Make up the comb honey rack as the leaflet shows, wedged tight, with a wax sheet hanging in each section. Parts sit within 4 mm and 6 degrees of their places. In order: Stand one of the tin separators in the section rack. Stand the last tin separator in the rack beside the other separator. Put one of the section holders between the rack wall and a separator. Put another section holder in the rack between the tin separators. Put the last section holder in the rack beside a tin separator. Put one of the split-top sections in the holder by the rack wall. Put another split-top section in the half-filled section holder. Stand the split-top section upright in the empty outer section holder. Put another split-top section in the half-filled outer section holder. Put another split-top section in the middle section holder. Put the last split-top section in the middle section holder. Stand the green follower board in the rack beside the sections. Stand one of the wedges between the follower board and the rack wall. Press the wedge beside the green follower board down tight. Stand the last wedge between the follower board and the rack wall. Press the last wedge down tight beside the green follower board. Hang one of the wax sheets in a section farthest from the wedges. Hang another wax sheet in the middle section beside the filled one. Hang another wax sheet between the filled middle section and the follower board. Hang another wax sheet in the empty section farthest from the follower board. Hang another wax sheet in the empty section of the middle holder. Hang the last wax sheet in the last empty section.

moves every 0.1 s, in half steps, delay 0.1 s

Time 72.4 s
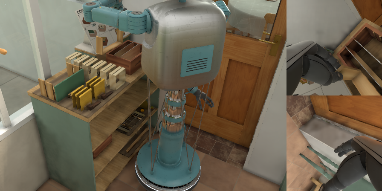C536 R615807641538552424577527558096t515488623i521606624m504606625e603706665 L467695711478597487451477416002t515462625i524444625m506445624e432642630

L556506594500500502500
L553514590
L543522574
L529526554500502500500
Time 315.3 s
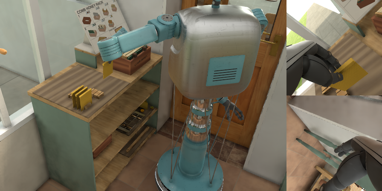C536 R656806609526552419585527544096t515488623i521606624m504606625e649706635 L454709621494600501585506448006t515463624i523442626m507442625e465647534

L544480596498500500500
L544480596498500498500
L544478596498500498500
L546478596498500500500
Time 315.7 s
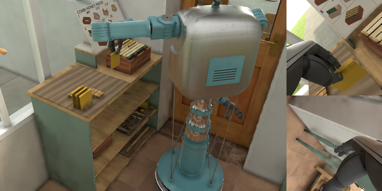C536 R657806609526552419585527544096t515488623i521606624m504606625e649706635 L463704642494600499585505448006t515463624i523442626m507442625e453640562

L546478596
L544478594498502500500e518468621
L544478594
L544478594498500500500
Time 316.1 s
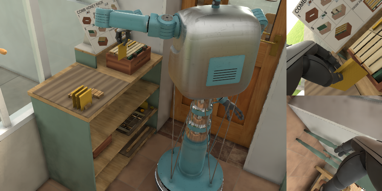C536 R657806610526552419585527544096t515488623i521606624m504606625e649706635 L473700662494600498585504448006t515463624i523442626m507442625e454634590

L544480594498500500500
L544478596498500500500
L544478596
L544480594498502500500
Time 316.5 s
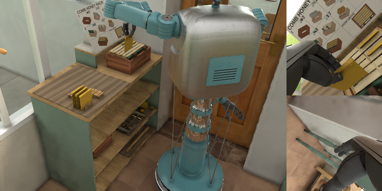C536 R657806609526552419585527544096t515488623i521606624m504606625e649706635 L482695683494600496585503448006t515463624i523442626m507442625e462630612

L544484592
L543502590
L538522585500500500500
L529534564
